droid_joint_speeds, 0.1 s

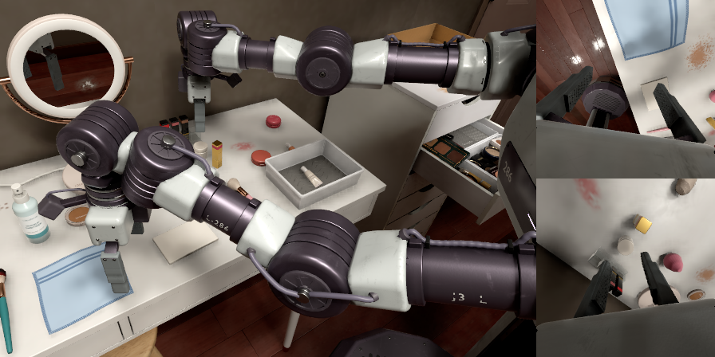R joints 75 3 -4 19 57 -96 103, 693 -299 851, 1 0 -100, -33 95 0, 48. L joints 60 -8 -10 52 11 -112 16, 678 103 856, 0 0 -100, 24 -97 0, 104. Torso joints 648. Camera 434 435 1359, 8 -75 -65, -98 -18 9

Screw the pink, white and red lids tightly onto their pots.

[0.05, 0.00, -0.10, -0.02, 0.19, -0.10, -0.17, 0.54, 0.00, 0.00, 0.00, -0.01, 0.00, 0.00, 0.00, 0.00, 0.000]
